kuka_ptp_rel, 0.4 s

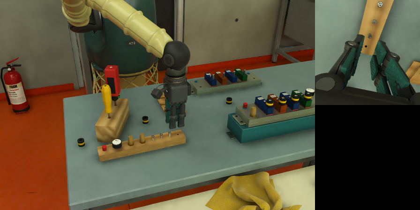R joints 124 9 39 77 140 64 129, 870 -16 89, 0 0 -100, -100 0 0, 24. Torso joints 555. Base. Camera 1681 -320 677, -82 25 -52, 30 95 -2

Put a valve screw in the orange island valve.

PTP_REL {A1 -0.97, A2 -0.09, A3 -0.41, A4 0.50, A5 -0.58, A6 -1.42, A7 0.40}
